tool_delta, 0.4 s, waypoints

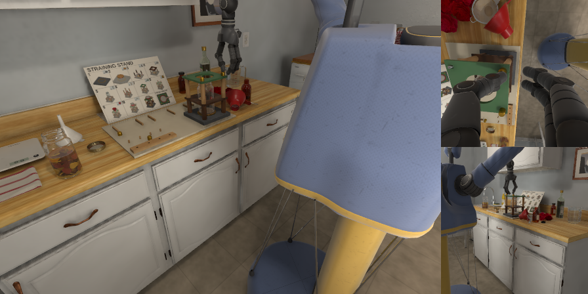R 24 252 1130, -4 100 5, 66 6 -75, 29, tips 0 -26 176, 15 25 178, -15 26 178. Base. Camera 1426, -1 52 86, 100 2 0

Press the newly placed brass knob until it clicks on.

R501501512499500500501t500498501i500501500m500500500 B500500500
